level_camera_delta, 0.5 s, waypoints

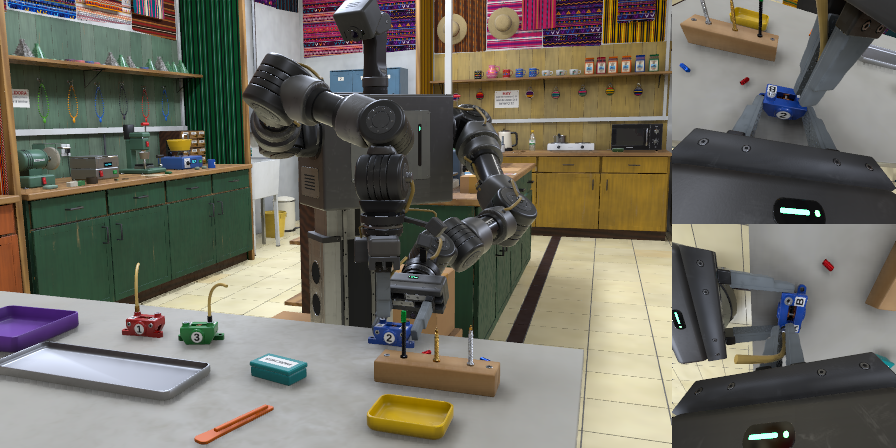R 70 294 1029, 0 100 -1, -3 -1 -100, 7. L 91 329 1029, -38 40 -84, -91 0 41, 54. Camera 347, 0 15 99, 100 2 0

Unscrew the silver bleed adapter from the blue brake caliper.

R500497501500427500493 L501500499500500500490
